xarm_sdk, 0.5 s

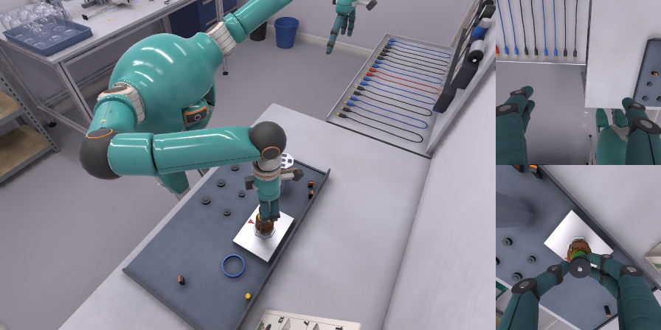R 565 -237 131, 1 0 -100, 73 -69 0, 23, tips 0 -20 145, 12 20 147, -12 20 146. L 485 348 301, 0 0 -100, 0 -100 0, 126, tips 0 75 145, 12 -74 147, -12 -74 147. Base. Camera 748 -564 728, -38 54 -76, 83 55 -2
right.set_servo_cartesian([565.4, -237.2, 130.6, 179.9, -0.4, 46.5])
right.set_gripper_position(154)
right.move_thumb(0.0, -19.8, 145.2)
right.move_index(11.5, 20.3, 146.6)
right.move_middle(-11.5, 20.1, 146.4)
left.set_servo_cartesian([485.0, 348.3, 301.1, 180.0, 0.0, 0.1])
left.set_gripper_position(850)
left.move_thumb(0.0, 75.1, 145.5)
left.move_index(11.5, -74.1, 146.5)
left.move_middle(-11.5, -74.1, 146.5)
base.move(0.0, 0.0, 0.0)

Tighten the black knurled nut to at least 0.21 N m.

right.set_servo_cartesian([567.4, -235.9, 130.0, 180.6, -0.5, -19.4])
right.set_gripper_position(51)
right.move_thumb(0.0, -4.6, 139.2)
right.move_index(11.5, 7.7, 142.6)
right.move_middle(-11.5, 7.1, 142.3)
left.set_servo_cartesian([484.9, 348.4, 300.9, 180.0, 0.0, 0.1])
base.move(-0.1, -0.1, 0.0)
